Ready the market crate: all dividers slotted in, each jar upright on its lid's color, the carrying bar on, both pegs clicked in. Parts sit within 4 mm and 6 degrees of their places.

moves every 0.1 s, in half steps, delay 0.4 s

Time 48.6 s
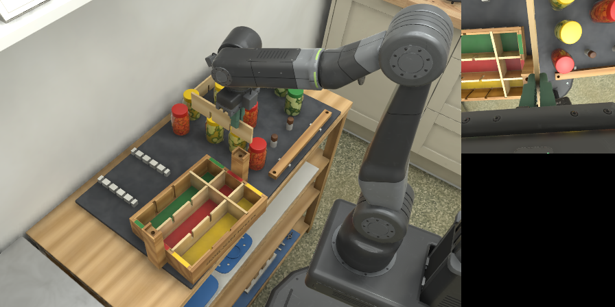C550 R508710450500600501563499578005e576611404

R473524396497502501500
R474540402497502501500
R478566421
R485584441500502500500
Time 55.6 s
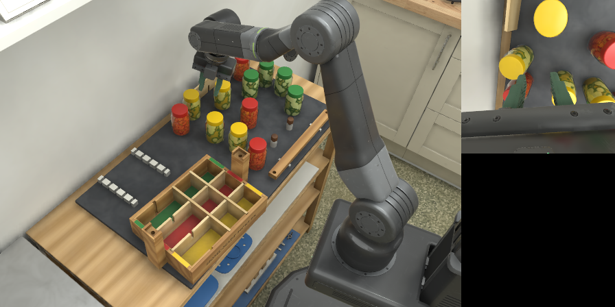C550 R489730508484598505593517469036e547629439

R499500537503512502500
hold
hold
hold
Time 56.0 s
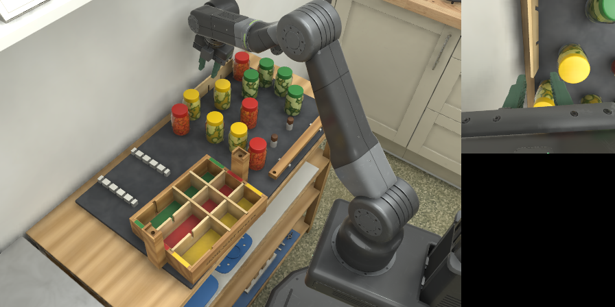C550 R488732531482598511582521446036e543638451

hold
hold
hold
R500498496
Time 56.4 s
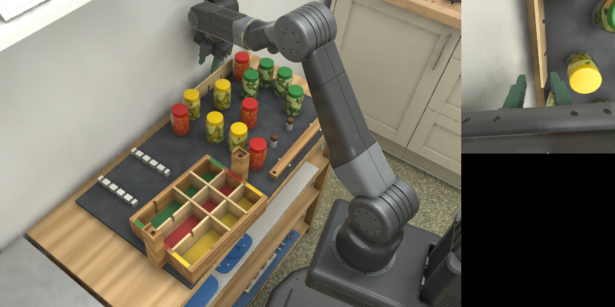C550 R487732536482597513578522442036e542641454

hold
R500496496
hold
R500498496
R499504497500502500490
R492530497498502496500
R487556499496500495500
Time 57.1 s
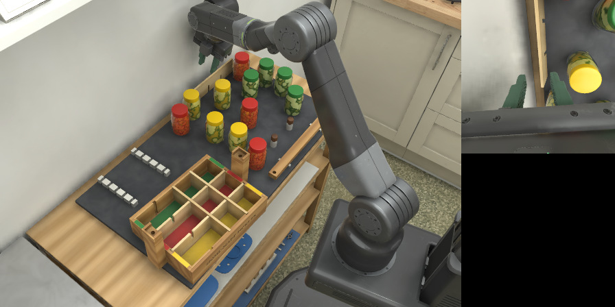C550 R487732536482597514579523442036e542640454

R488568500
R496562500
R499552497500500500500
R499538497
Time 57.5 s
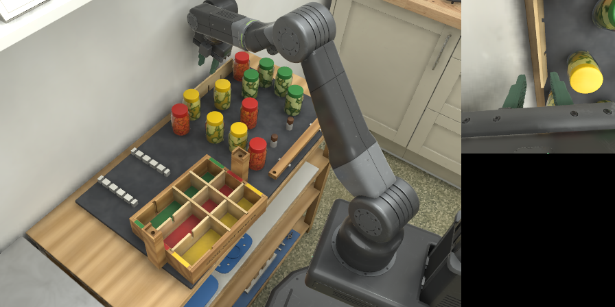C550 R487735536483598513578521441036e540642455

R502520497
hold
hold
R502498497
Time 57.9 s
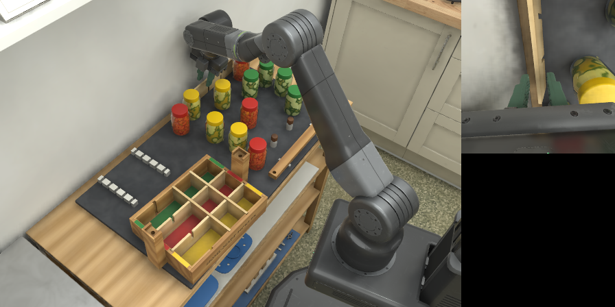C550 R485749536484598511579519441026e536648458

R501498498500500500474
hold
R501498498
hold
